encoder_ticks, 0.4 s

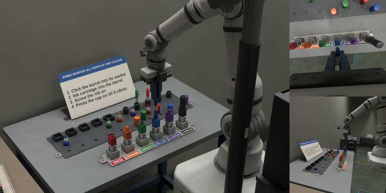R joints -15 5 126 0 49 11, 422 99 195, 0 0 -100, 8 -100 0, 12. Torso joints 490. Base. Camera -820 907 1036, 74 -45 -49, -52 -85 -1
1874,2102,3482,2047,2608,2174,12,490,0,0,2048

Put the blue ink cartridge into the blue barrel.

1874,2152,3518,2046,2522,2174,10,490,0,0,2048
